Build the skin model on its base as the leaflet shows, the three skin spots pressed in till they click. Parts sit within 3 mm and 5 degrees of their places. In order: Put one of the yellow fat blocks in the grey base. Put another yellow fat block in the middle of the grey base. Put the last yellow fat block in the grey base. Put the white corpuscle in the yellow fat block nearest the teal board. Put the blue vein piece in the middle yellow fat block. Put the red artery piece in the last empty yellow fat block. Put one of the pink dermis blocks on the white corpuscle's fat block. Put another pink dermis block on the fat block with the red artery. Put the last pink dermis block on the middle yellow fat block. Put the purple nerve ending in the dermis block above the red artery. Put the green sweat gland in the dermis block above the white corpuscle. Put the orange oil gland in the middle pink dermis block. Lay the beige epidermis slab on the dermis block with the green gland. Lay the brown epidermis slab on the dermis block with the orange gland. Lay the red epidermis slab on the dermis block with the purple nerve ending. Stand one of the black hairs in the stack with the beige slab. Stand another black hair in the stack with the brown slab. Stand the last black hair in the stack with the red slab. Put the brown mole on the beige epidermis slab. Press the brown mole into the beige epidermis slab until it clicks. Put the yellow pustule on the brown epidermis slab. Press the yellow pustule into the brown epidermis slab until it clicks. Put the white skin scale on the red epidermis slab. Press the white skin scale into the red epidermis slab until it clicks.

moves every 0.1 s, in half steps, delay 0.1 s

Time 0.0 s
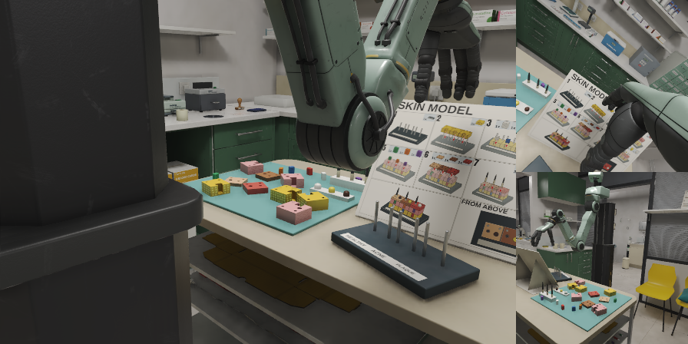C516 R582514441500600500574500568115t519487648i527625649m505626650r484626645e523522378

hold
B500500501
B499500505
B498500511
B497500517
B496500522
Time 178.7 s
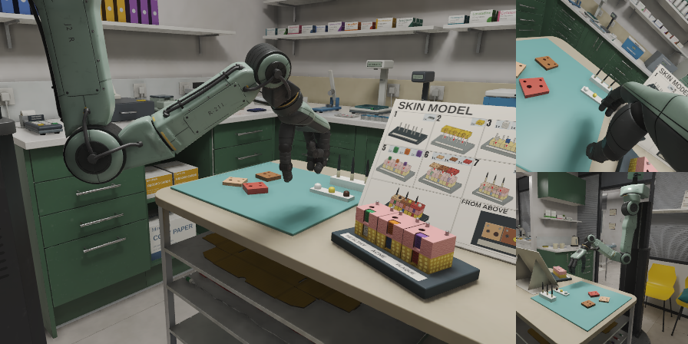C516 R517559466503600502569496573073t520510649i530602650m508602650r487548579e423539419

R443516583502480501500
R443516583501482502500
R445516583501482502500
R445518583501480502500
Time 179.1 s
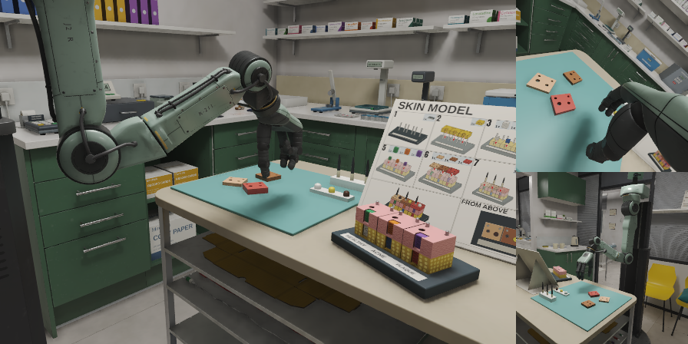C516 R506562482502600502559497581073t520510649i530602650m508602650r487548579e420540419

R443520583501480502500
R445522583502482501500
R445524583502482501500
R445524581501482502500
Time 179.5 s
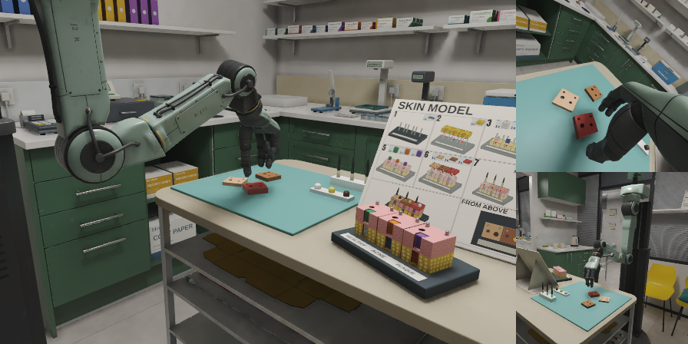C516 R492567503501600501545498589073t520510649i530602650m508602650r487548579e421539420

R447526580501482502500
R453530572502484501500
R462532560502486499500
R475530540
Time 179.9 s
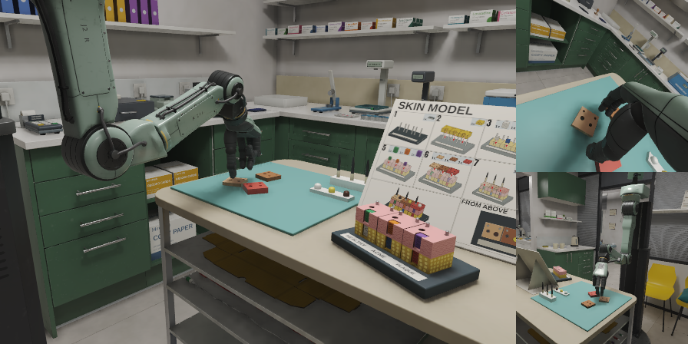C516 R482573517501600501535499594073t520510649i530602650m508602650r487548579e423539422

R489526520502496501500
R496516507
hold
hold
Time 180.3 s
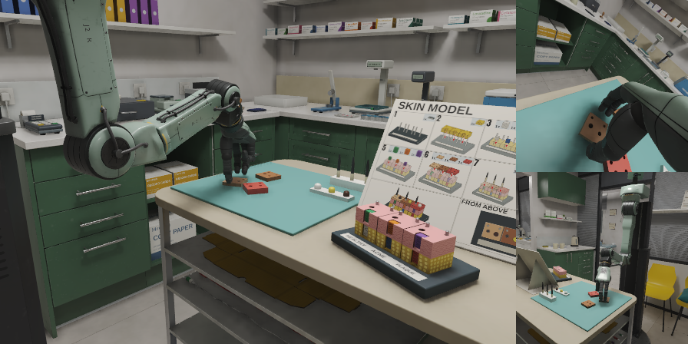C516 R480577521501600501532499595073t520510649i530602650m508602650r487548579e424539423

hold
R502510499t500503500i500497500m500496500
R502520499t500505500i500495500m500495500
R500520500m500495500
R500512500t500504500i500495500m500495500
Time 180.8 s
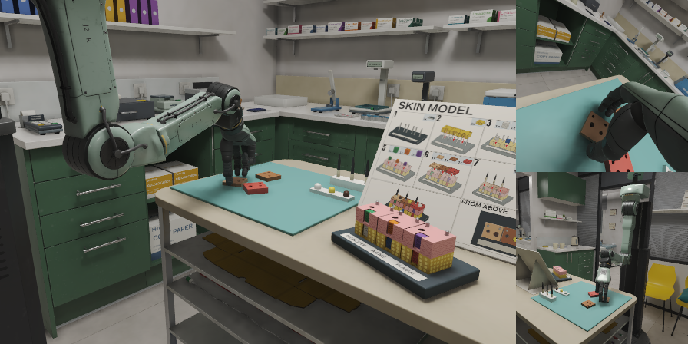C516 R480580521500600501532499595066t520513649i530598650m508599650r487548579e423539423

R500506500t500504500i500495500m500495500
Ri500495500m500495500
Rt500504500i500495500m500495500
Rt500504500i500495500m500495500
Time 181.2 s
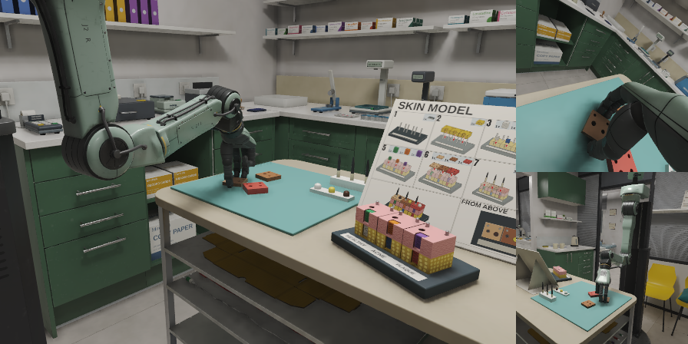C516 R480581521500600501532499595060t520515649i530594650m508594650r487548579e423539423

Rt500505500i500495500m500495500
Ri500495500m500495500
Rt500506500i500494500m500495500
R501500502t500503500i500499500m500499500
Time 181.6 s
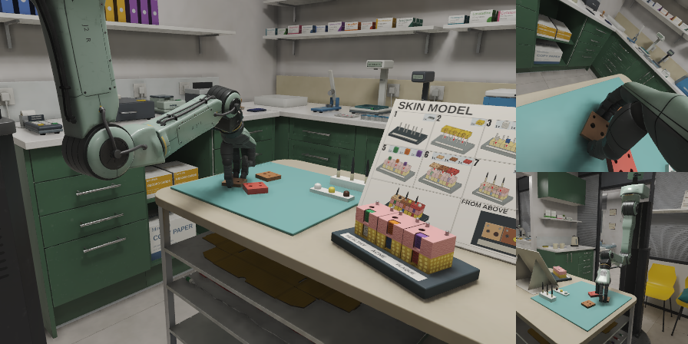C516 R480581521500600501532499595054t520515649i531588650m508588650r487548579e423539423

R500482500t500507499i500498499m500499499r500500498
R501460498i500499499r500500496
R511436487500502500500t500508499i500496499m500496499
R523426471500506500500r500500496
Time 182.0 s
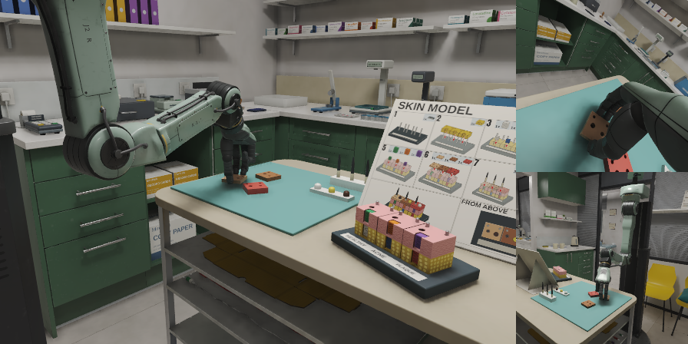C516 R480577521501600501532498595053t520516649i531588650m508588650r487549578e424539423

R542440447500512500500
R555458427498516501500r500501497
R561472418498518501500
R564478415498520501500
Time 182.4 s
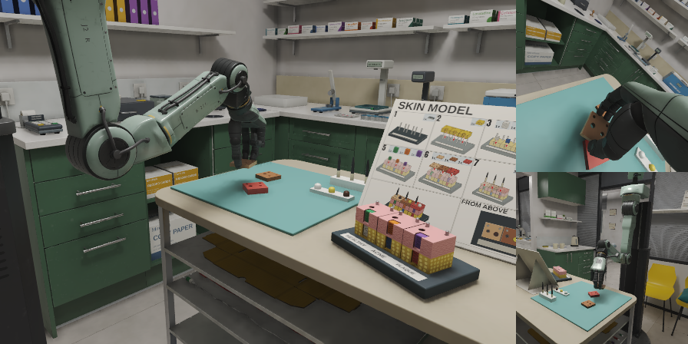C516 R490563508501600502541498591052t520517649i531587650m508588650r487549573e424539422

R564480415498520501500r500501498
R567482416498520501500
R566484414498520501500
R566486414498520499500
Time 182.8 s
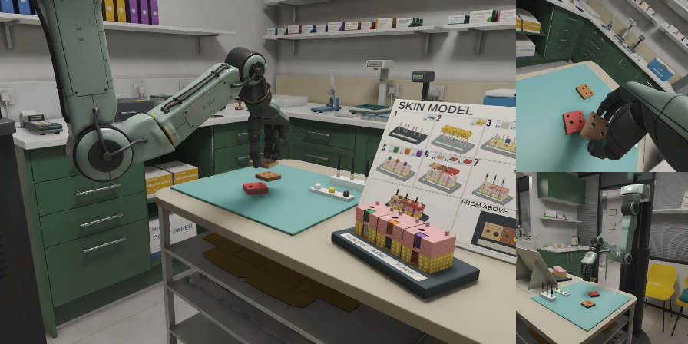C516 R504559489500600502554498584052t520517649i531587650m508588650r487550571e425539421

R566488414498520499500
R564488415498520499500
R566490414498520499500
R566492414498520501500
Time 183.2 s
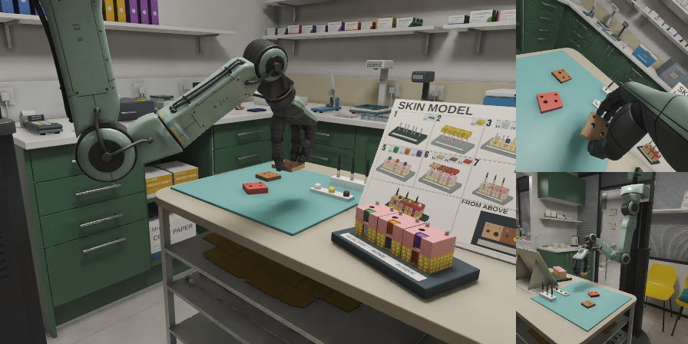C516 R519556470501600502566498575052t520517649i531587650m508588650r487550571e430539421

R566492414498520501500
R566492414498520499500
R566496414498522499500
R566498414498522499500t501507500
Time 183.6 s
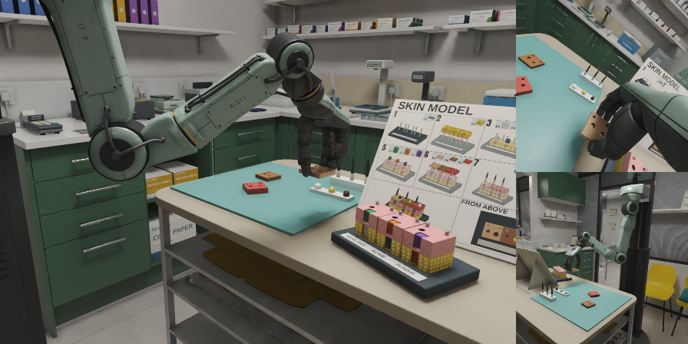C516 R533554451501600502577498564052t520517649i531587650m508588650r487550571e438538420

R566500414498520499500
R566504414498520499500
R560510422498518499500
R550514433499516498500
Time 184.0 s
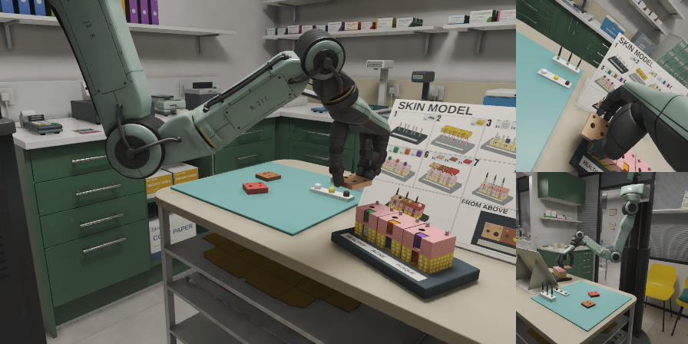C516 R546555434501600501585498553052t520516649i531587650m508587650r487550571e446536417

R534520456499510498500
R517524477498506499500
R506516492
hold
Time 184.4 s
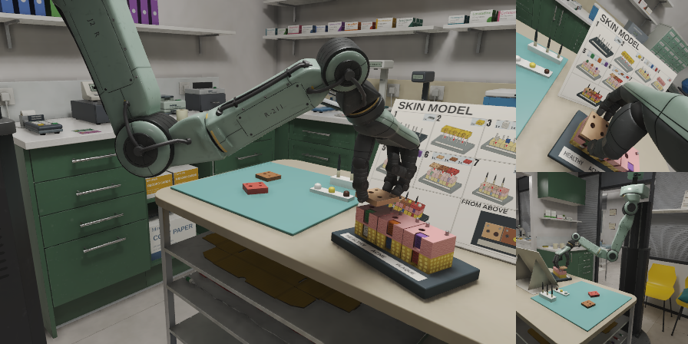C516 R554559424501600501589498546052t520516649i531587650m508587650r487550571e449535415

R500500500500500500500
hold
R500500500
R501504502498500499500
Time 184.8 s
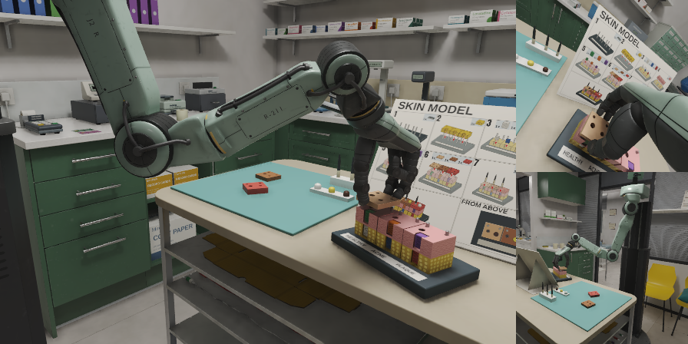C516 R554560424501600501589498545052t520516649i531587650m508587650r487550571e450535415

R503508503496500499500
R502510501
R500512500
R500512500
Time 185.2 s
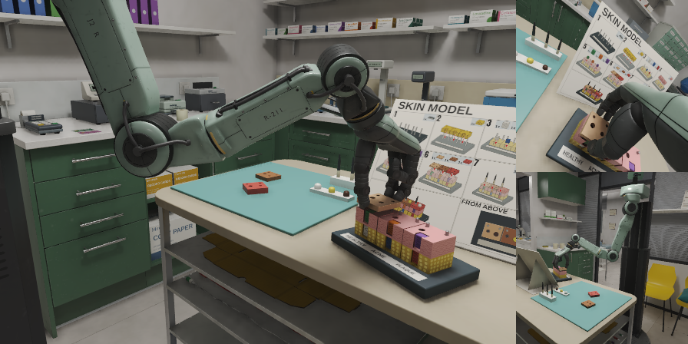C516 R554561424502600499589499546052t520516649i531587650m508587650r487550571e449535415

R500510500
hold
hold
hold
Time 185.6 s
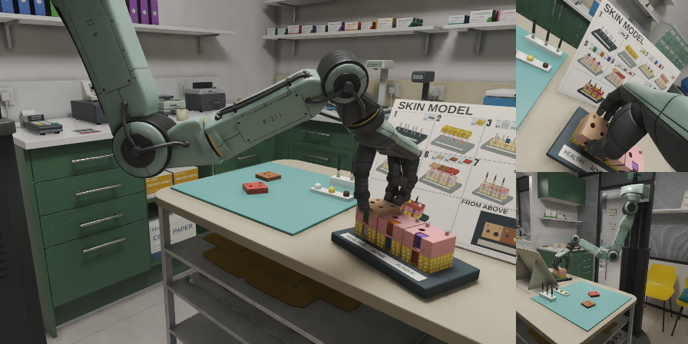C516 R554563424502600499589499546052t520516649i531587650m508587650r487550571e449535415

Rt501504500i500498500m500498500
Rt499500500i500499500m500499500
Rt500499500i500501500m500501500
Rt500499500
Rt500499500i500502500m500502500
Rt500499500
Rt500495500i500505500m500505500
Rt500493500i500511500m500511500r500499504
Rt500493500i500512500m500512500r500499506
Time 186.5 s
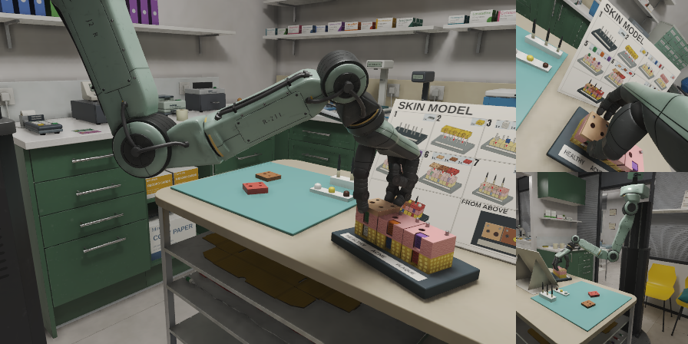C516 R554563424502600499589499546060t520512649i531591650m508592650r487550571e448535415

Rt500497500r500499506
Rt500501500r500499505
hold
R499490502t500502500
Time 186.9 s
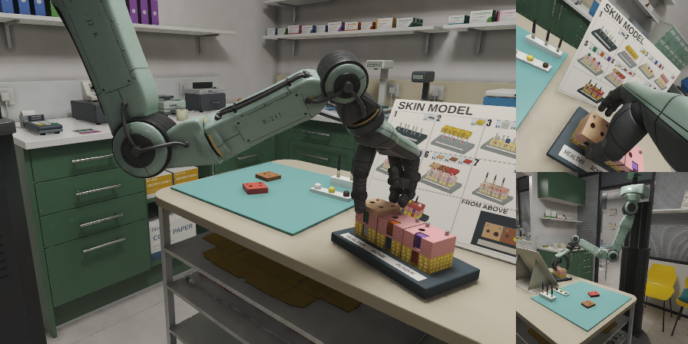C516 R554563424502600499589499546075t520508649i531602650m508602650r487549578e448535415

R497474505r500500501
R488468526500498500500
R474472559
R464482582501496502500
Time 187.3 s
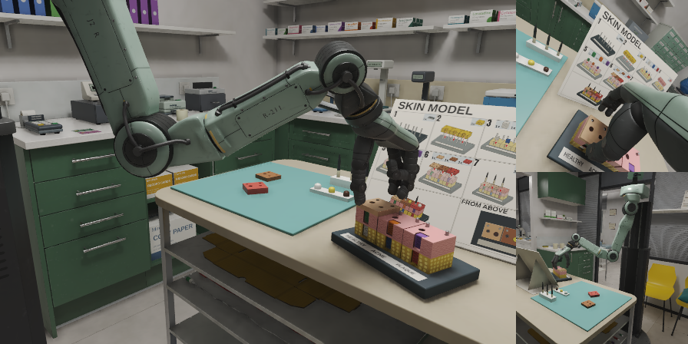C516 R553559426502600499589499546073t520510649i531602650m508602650r487548579e449535416

R458492592501494502500
R458500592
R458504592500496500500
R458506592502494499500
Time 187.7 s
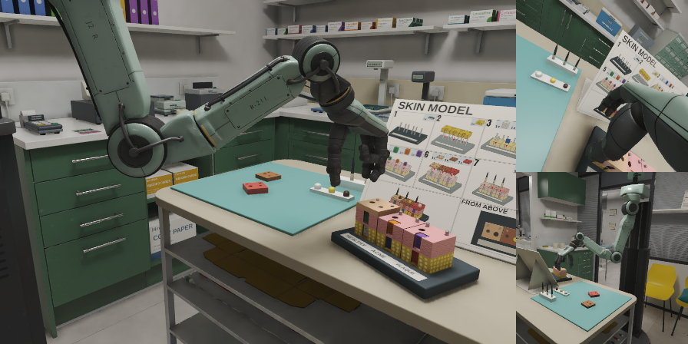C516 R543557448501600499587500549073t520510649i531602650m508602650r487548579e441537422

R458508592
R458508592502496501500
R458510592502494501500
R460510591502494499500
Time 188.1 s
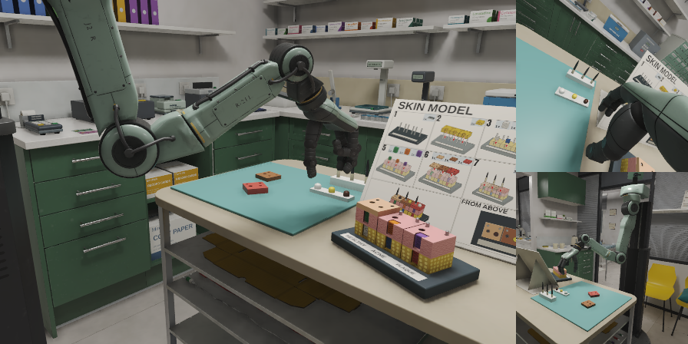C516 R535558466501600499586499551073t520510649i531602650m508602650r487548579e437538424

R460512589502496499500
R458514590502496499500
R458516592502494501500
R458516592502494501500
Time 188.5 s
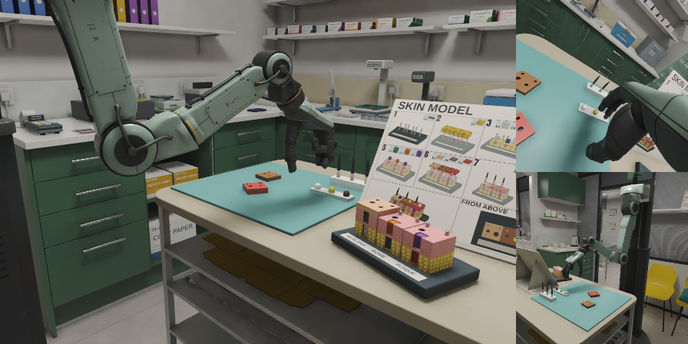C516 R526561487502600500584499554073t520510649i531602650m508602650r487548579e434538427

R460516591
R460518589502496499500
R460520589502494499500
R460522589
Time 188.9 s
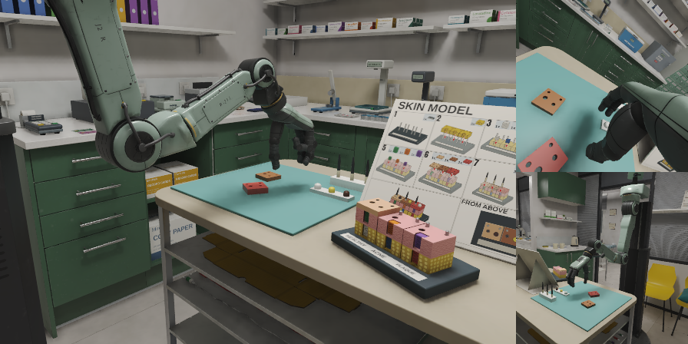C516 R515565510501600500582499557073t520510649i531602650m508602650r487548579e435537433

R459524587502496501500
R462528583502494501500
R468530573
R476532552502498499500
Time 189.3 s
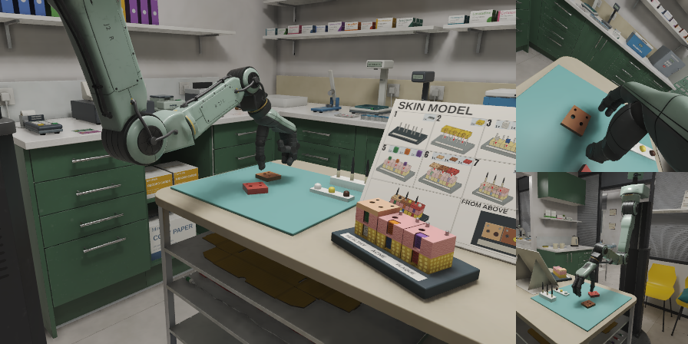C516 R508570527501600500580499560073t520510649i531602650m508602650r487548579e436536439

R487530528
R496522509
hold
hold
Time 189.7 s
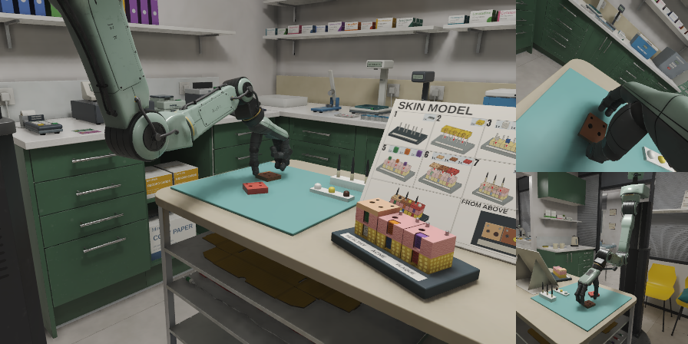C516 R504577535501600501580499561073t520510649i531602650m508602650r487548579e435536442

R500500500
hold
R500506500t500503500i500497500m500496500
R500514500500498500500t500504500i500495500m500495500
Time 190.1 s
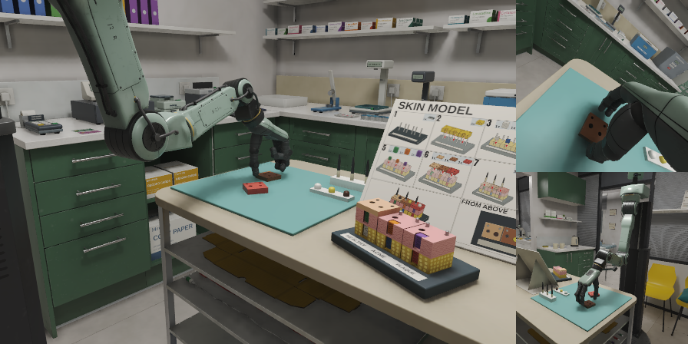C516 R504577535501600501580498561073t520510649i531602650m508602650r487548579e435536442

R500518500t500504500m500495500
R500516500t500504500i500495500m500494500
R500512500t500504500i500495500m500494500
Ri500495500m500494500
